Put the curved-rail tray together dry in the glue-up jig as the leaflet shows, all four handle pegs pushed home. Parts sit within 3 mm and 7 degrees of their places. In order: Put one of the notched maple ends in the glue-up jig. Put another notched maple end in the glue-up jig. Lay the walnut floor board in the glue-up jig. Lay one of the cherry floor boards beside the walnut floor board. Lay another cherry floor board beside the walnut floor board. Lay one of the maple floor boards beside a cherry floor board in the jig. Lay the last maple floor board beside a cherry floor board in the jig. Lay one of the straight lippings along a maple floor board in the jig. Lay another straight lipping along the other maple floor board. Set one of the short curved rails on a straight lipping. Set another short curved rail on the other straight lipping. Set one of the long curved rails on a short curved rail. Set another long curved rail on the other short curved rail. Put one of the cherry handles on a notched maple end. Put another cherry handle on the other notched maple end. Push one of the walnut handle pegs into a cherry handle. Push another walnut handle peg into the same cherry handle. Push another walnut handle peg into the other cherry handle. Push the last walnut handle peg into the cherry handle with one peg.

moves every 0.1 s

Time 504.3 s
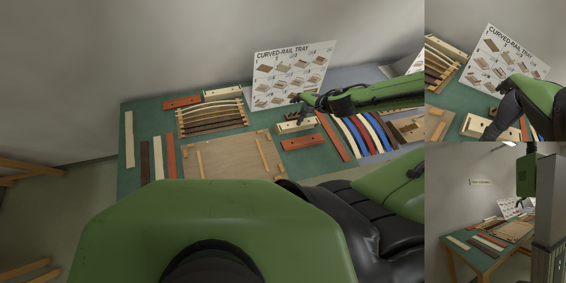C567 R592636343500600500500500600096t515488623i521606624m504606625r487607622e611526284 E500567

hold
E490493
E466477
E437457
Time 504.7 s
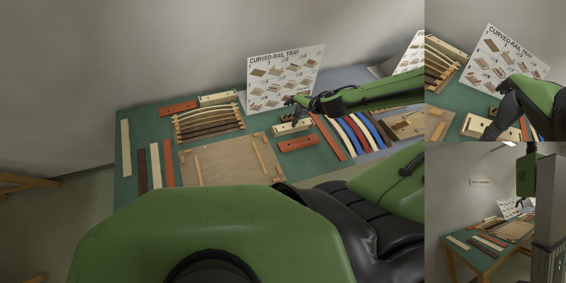C564 R584636349500600500492500600096t515488623i521606624m504606625r487607622e607526291 E496564

E418444
E421446
E445462
hold
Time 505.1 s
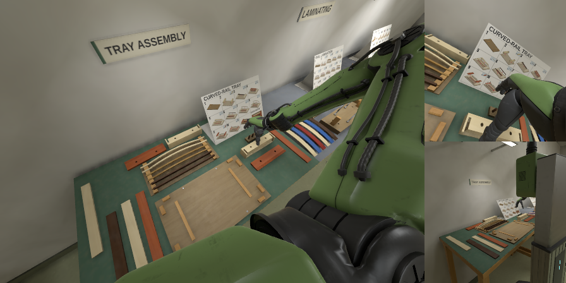C552 R546640366500600500463500593096t515488623i521606624m504606625r487607622e585530318 E478552

hold
hold
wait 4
Rr500499500
Ri501500500m501500500r500482501
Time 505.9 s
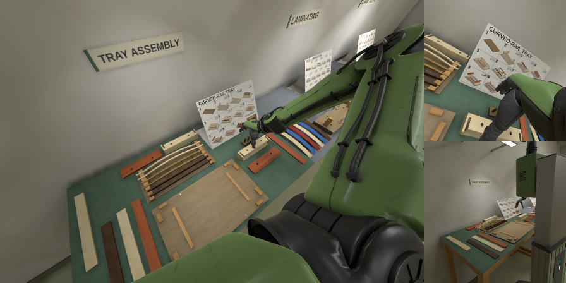C551 R543640367500600500461500592096t515488623i521606624m504606625r487606622e584530320 E477552

Ri502500500r501452490
Ri502500500m502500500r502439461
Rr502459450
Rr502485464
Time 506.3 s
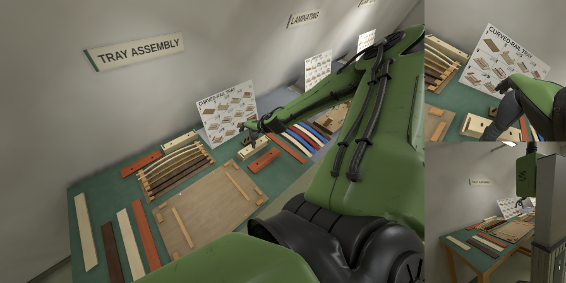C551 R543640367500600500461500592096t515488623i523605624m506606625r489542585e584530320 E477552

Rr501498482
Rr500500492
R501500500t500503501i500494501m500497500
R507499505500497500500t500511501i500485501m500488500
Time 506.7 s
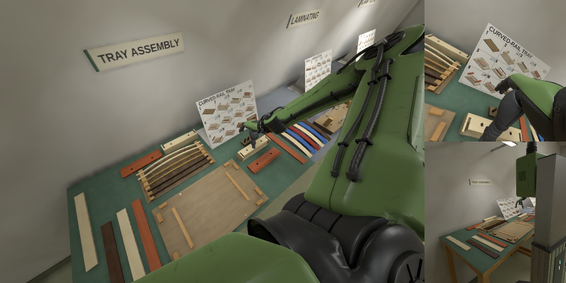C551 R543640367500600500461500592096t515488623i523603625m506606625r490540567e584530320 E477552

R516498510500494500500t500512501i500486500m500488500
R523497514501492501500t500512500i501489500m500488500
R527496516501492501500t500511500i501489500m500488500
R527494517501491501500t500512500i500494500m500488500
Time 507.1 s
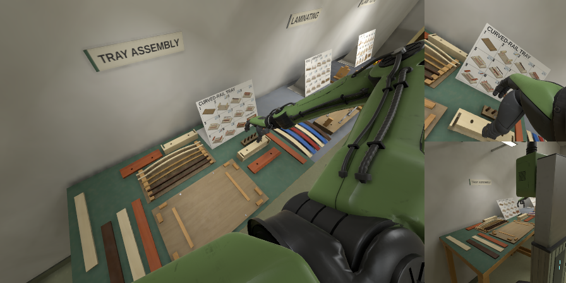C551 R551639372500600501453499588072t515502624i524588625m506591625r490540566e591533315 E477552

R525492516501491500500t500506500i500495500m500495500
R519493512501493500500t500504500m500496500
R512494508500496500500i500498500m500498500
R505497504500498500500t500510499i499495499m500494499r500500498
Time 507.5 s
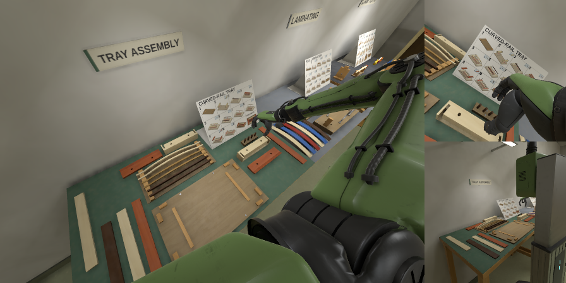C551 R560636378499600502443498582055t515511624i524581625m506582625r490540566e594535312 E477552

R501499501t500502500i500499500m500499500r501500500
Ri500501500r500500501
Rr500500501
R500500500
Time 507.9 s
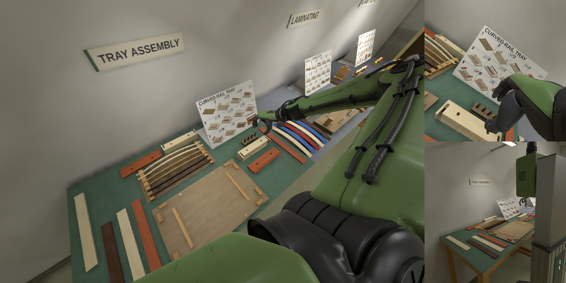C551 R561636378499600502442498581051t515514624i524580625m506580625r490540566e594535312 E477552

R500503500e500503500
R500509500e500510500
R500517500e500517500
R499523501e499521501
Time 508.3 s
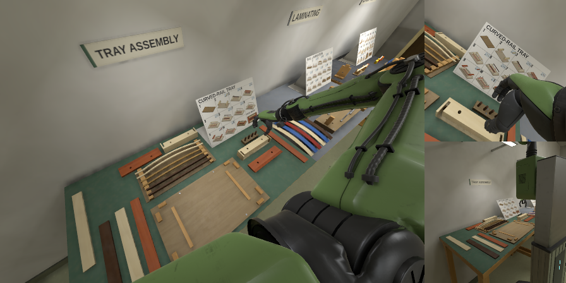C551 R561636378499600502442498581051t515514624i524580625m506580625r490540566e595534312 E477551

R499528501e498522502
R499528501e498522502
R499525501e500522500
R499524501e500522500
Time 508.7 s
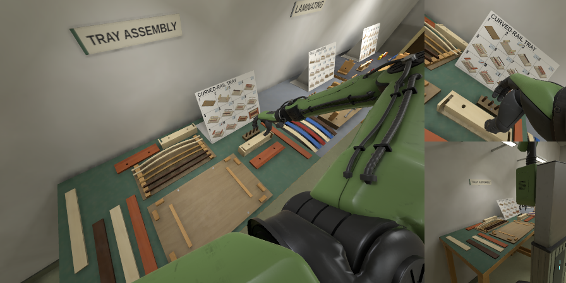C551 R561637378500600501442499582051t515514624i524580625m506580625r490540566e594534313 E477552

R500524501e500522500
R500525502e500522500
R499524502e500522500
R499524502e500522500
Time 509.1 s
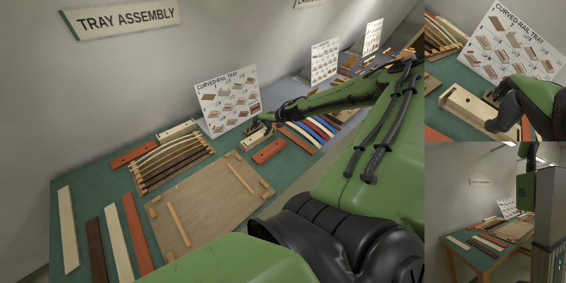C551 R561637378500600501442499582051t515514624i524580625m506580625r490540566e594535313 E477552

R499521501e501522499
R499515501e502520498
R500507501e501510499
hold
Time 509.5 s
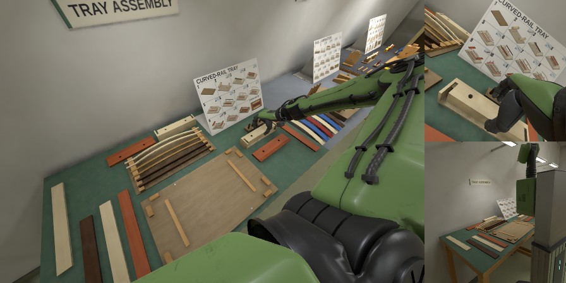C551 R561636379499600502442498581051t515514624i524580625m506580625r490540566e594535312 E477552

hold
hold
hold
R500501500
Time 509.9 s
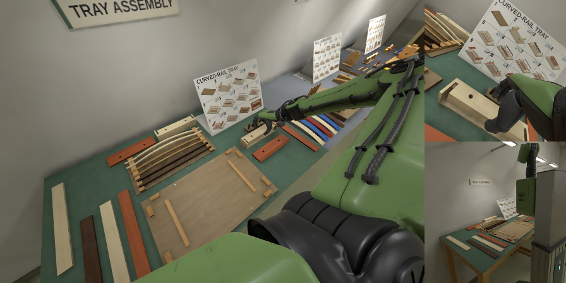C551 R561636378499600502442498581051t515514624i524580625m506580625r490540566e594535312 E477552

R499504500e500504500
R499511500e500511500
R500516500e500516500
R500516501e500516500
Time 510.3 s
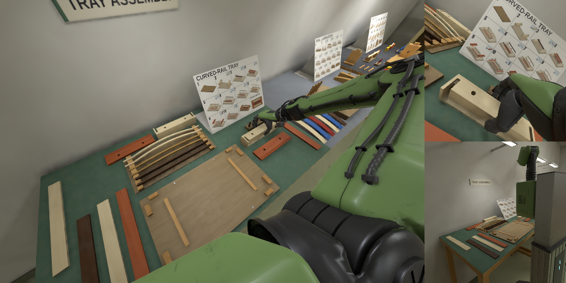C551 R561636378499600502442498581051t515514624i524580625m506580625r490540566e595534312 E477552

R500510501e500510500
hold
hold
hold
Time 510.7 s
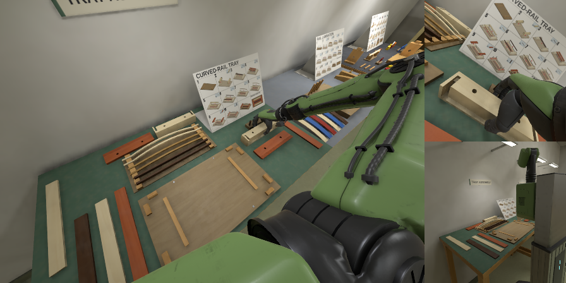C551 R561635379499600502442498581051t515514624i524580625m506580625r490540566e594535312 E477552

R500500499
Rt500501500i500499500m500499500
Rt500505500i500495500m500495500
hold
